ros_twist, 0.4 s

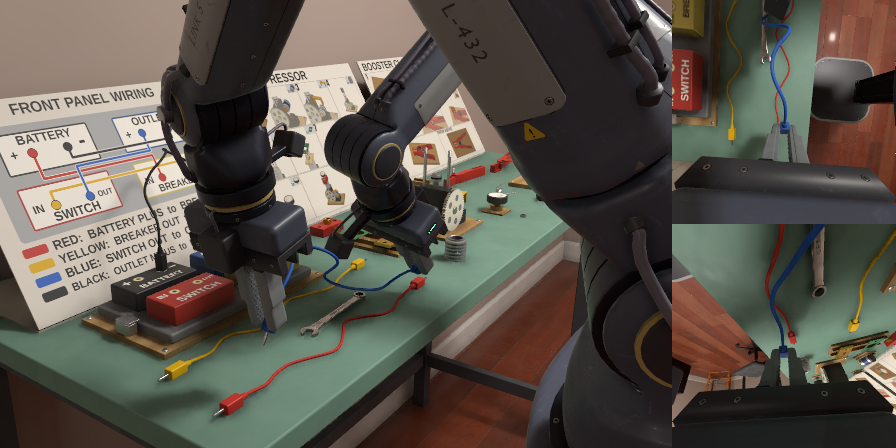R 416 -129 52, 0 -62 -78, 98 -15 11, 11. L 420 174 91, 1 -25 -97, -100 0 -1, 11. Base. Camera 16 619 374, 56 -77 -30, -81 -58 0

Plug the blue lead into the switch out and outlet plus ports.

right_twist: {linear: {x: 0.086, y: 0.044, z: 0.030}, angular: {x: 0.37, y: -0.42, z: -0.42}}
right_gripper: {position: 0.000}
left_twist: {linear: {x: 0.066, y: -0.019, z: 0.014}, angular: {x: -0.20, y: -0.02, z: 0.10}}
left_gripper: {position: 0.000}
cmd_vel: {linear: {x: 0.000, y: 0.000}, angular: {z: 0.000}}
